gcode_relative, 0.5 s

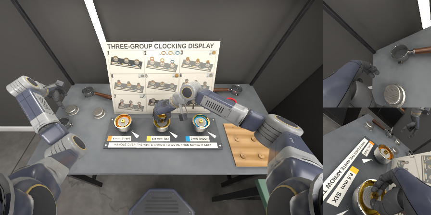R 473 -2 65, 0 -1 -100, 8 100 -1, 11, tips 14 33 124, 24 61 125, 6 59 125, -10 40 61, -21 39 55. L 583 535 91, 0 0 -100, -94 -34 0, 75, tips 15 -2 124, 24 -92 125, 6 -92 125, -10 -40 66, -21 -40 59. Base. Head 0 53. Camera 109 1 659, 60 0 -80, 0 -100 0

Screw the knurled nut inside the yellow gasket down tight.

T1 G91 G1 X-0.2 Y0.4 Z-0.7 A-0.1 B0.2 C-48.8 S0.0
T1 M100 (thumb) 1.0 3.0 -1.0
T1 M100 (index) -1.0 -2.0 0.1
T1 M100 (middle) -0.9 -1.8 -0.8
T1 M100 (ring) 0.2 0.7 -4.9
T1 M100 (little) -1.1 0.9 -2.5
T2 G91 G1 X0.0 Y0.0 Z0.0 A0.0 B0.0 C0.0 S74.8
